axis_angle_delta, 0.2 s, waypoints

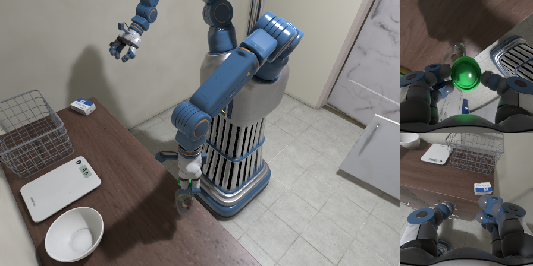R 467 -320 225, 80 14 -58, 19 -98 2, 36, tips 0 -30 116, 15 28 117, -16 28 117. L 621 313 140, 6 0 -100, -60 -80 -4, 41, tips 0 33 107, 15 -31 110, -16 -31 109. Camera 873 632 736, -48 -52 -71, -74 67 1

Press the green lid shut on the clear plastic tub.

right position: 0.0 0.0 0.0; rotation: 0.15 0.80 -0.58 0.1; gripper: 3.5; thumb: 0.0 0.0 0.0; index: 0.0 0.0 0.0; middle: 0.0 0.0 0.0
left position: -0.2 2.7 -0.2; rotation: 0.08 0.03 -1.00 0.8; gripper: 2.6; thumb: 0.0 -0.2 0.0; index: 0.0 0.3 -0.1; middle: 0.0 0.3 0.0
